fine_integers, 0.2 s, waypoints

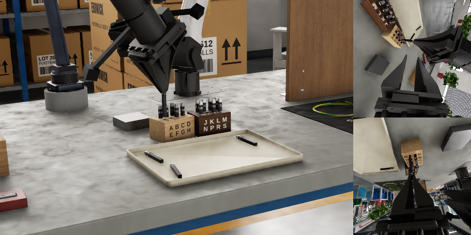R 375 47 104, -6 57 -82, -99 -11 0, 5. L 290 91 153, 72 -38 -57, 35 -52 78, 25. Camera 1297 -476 330, -83 50 -26, 52 85 -3
37454,4708,10447,-19873,17728,6239,485,28977,9100,15251,21181,8757,7585,2478

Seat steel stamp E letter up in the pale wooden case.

37460,4720,10069,-19872,17726,6238,0,28991,9093,15272,21174,8770,7582,2478
